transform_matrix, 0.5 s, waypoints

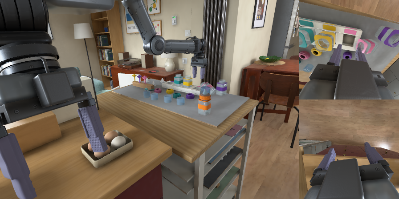R 385 -342 279, 33 -9 -94, -2 -100 9, 94. L 237 700 126, 0 0 -100, 97 -23 0, 46. Base. Camera 588 -433 436, -52 77 -37, 84 53 -7
right matrix: 0.944 -0.016 0.330 0.385 0.015 -0.996 -0.092 -0.342 0.330 0.091 -0.939 0.279; gripper: 0.094
left matrix: 0.235 0.972 0.002 0.237 0.972 -0.235 -0.002 0.700 -0.001 0.002 -1.000 0.126; gripper: 0.046
base: 0.000 0.000 0.000

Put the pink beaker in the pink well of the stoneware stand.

left matrix: -0.253 0.965 0.066 0.256 0.943 0.262 -0.206 0.691 -0.216 0.010 -0.976 0.128; gripper: 0.072
